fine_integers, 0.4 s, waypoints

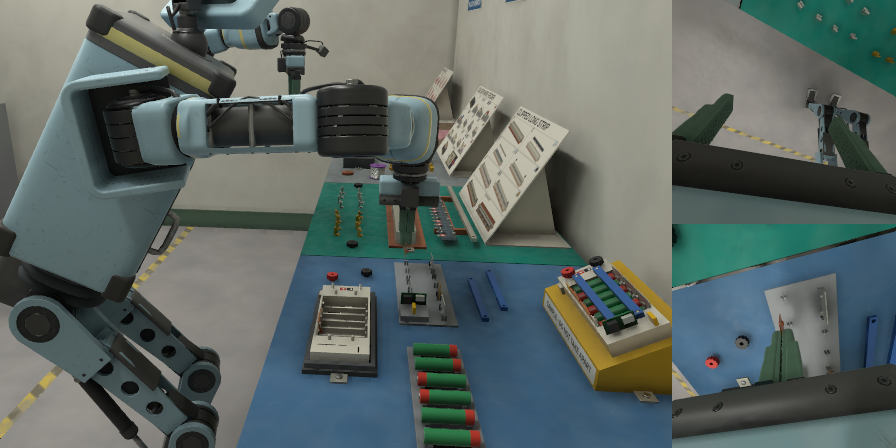R 528 -148 874, 0 0 -100, 97 -22 0, 0. L 365 447 1071, 0 0 -100, 0 -100 0, 110. Base. Camera 219 -1155 1257, 16 93 -32, 99 -16 2
52817,-14759,87380,-24561,-19583,62,0,36525,44710,107070,31414,1,-25,11000,0,0,0

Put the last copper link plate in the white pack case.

42259,-25273,88551,-24384,-19456,350,0,36490,44625,107112,31423,1,-21,11000,-6,-15,-2
